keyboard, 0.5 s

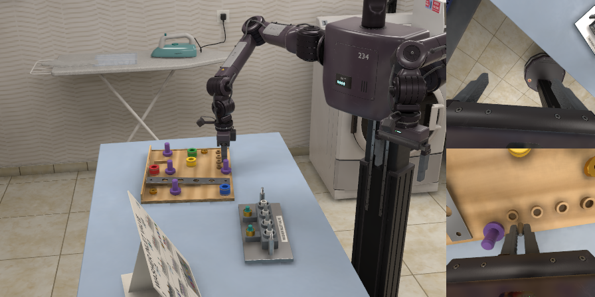R -12 957 2003, 0 100 0, 5 0 100, 11. L 430 664 1317, 0 100 0, -67 0 74, 110. Base. Camera 1861, -1 42 91, 100 2 0

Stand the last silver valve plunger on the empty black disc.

R> d20 r70 s58 x3 L> w1
